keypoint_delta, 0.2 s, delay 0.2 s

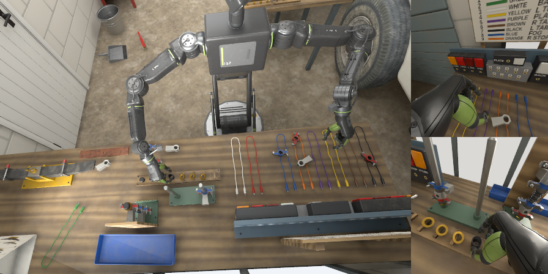R -306 1104 280, 45 89 3, 5 1 -100, 21, tips 15 22 124, 15 72 125, 6 43 74, -10 40 65, -21 39 59. L 454 952 371, -37 89 -28, -61 0 79, 24, tips 15 -20 124, 15 -74 125, 7 -43 74, -10 -41 65, -21 -40 59. Base. Camera 1167, -10 91 41, 99 11 0

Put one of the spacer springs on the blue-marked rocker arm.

R500516500501501493500500507t500506500i500495500m500500501r500500501l500500501 L500500500497499504502499497t500500500m500500500r500500500l500500500 B500500500
